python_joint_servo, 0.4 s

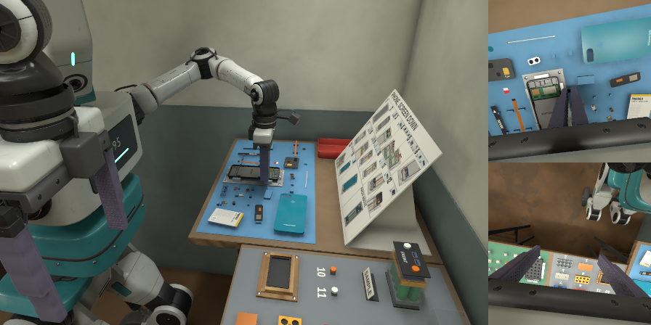R joints 10 134 22 108 -37 101 -152, 292 -330 285, 0 0 -100, 0 100 0, 128. L joints 116 53 -114 105 -76 83 45, 447 265 44, 0 0 -100, -5 -100 0, 7. Torso joints 247. Base. Camera 522 -582 568, -14 86 -49, 99 14 -3
right.servo_j([0.174, 2.341, 0.381, 1.882, -0.646, 1.764, -2.645])
right.gripper.move(0.128)
left.servo_j([2.023, 0.922, -1.983, 1.839, -1.320, 1.457, 0.793])
left.gripper.move(0.007)
torso.move(0.247)
base.move(0.000, 0.000, 0.000)

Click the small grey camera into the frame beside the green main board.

left.servo_j([2.016, 0.983, -2.020, 1.704, -1.336, 1.467, 0.618])
left.gripper.move(0.008)
